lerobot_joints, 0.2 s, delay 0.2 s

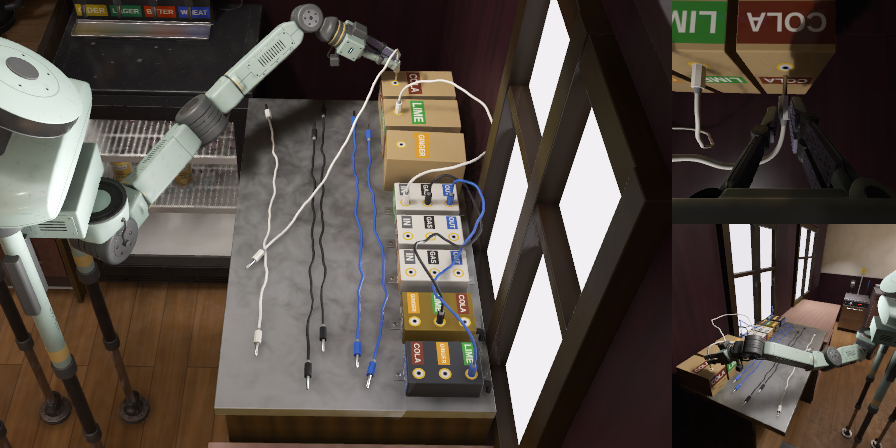R joints -63 97 50 29 85 66 -141, 867 536 180, 87 -1 -49, 0 100 -2, 15. Torso joints 608. Base. Camera 693 -1164 1433, 2 67 -74, 100 0 3
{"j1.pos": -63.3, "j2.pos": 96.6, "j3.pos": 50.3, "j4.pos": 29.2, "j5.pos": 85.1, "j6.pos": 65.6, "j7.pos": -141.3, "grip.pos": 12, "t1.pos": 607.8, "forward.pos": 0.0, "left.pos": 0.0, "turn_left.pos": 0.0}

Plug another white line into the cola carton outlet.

{"j1.pos": -63.3, "j2.pos": 96.6, "j3.pos": 50.3, "j4.pos": 29.2, "j5.pos": 85.1, "j6.pos": 65.6, "j7.pos": -141.3, "grip.pos": 0, "t1.pos": 607.8, "forward.pos": -0.1, "left.pos": 0.0, "turn_left.pos": 0.0}
